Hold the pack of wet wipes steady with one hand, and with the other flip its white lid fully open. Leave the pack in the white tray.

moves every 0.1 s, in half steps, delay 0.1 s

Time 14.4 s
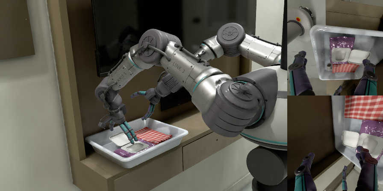C516 R490581495429561535544578455080t500454596i508545597m492545597e568526483 L476595465515596525432492573083t500557591i508443592m492443592e508523428

hold
hold
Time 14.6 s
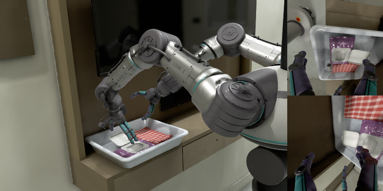C516 R490581495429561535544578455080t500454596i508545597m492545597e568526483 L476595465515596525432492573083t500557591i508443592m492443592e508523428

hold
hold
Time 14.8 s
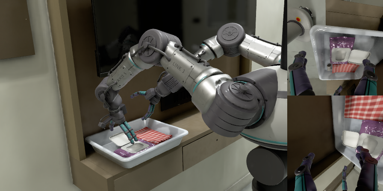C516 R490581495429561535544578455080t500454596i508545597m492545597e568526483 L476595465515596525432492573083t500557591i508443592m492443592e508523428

done
